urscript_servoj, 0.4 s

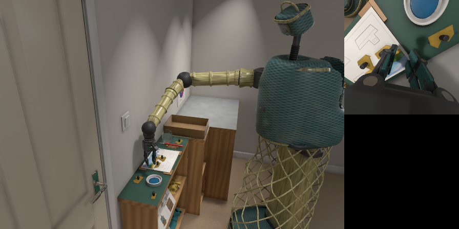R joints 86 31 67 80 92 66 -48, 840 -154 70, -2 -1 -100, 99 12 -2, 32. Torso joints 803. Camera 1033 1162 944, -23 -89 -38, -97 24 1
servoj([1.5041, 0.5351, 1.1666, 1.3886, 1.6016, 1.1439, -0.8334])
rq_move(182)
set_torso([0.803])

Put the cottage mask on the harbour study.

servoj([1.4727, 0.3562, 1.1955, 1.1312, 1.6592, 1.1657, -0.6188])
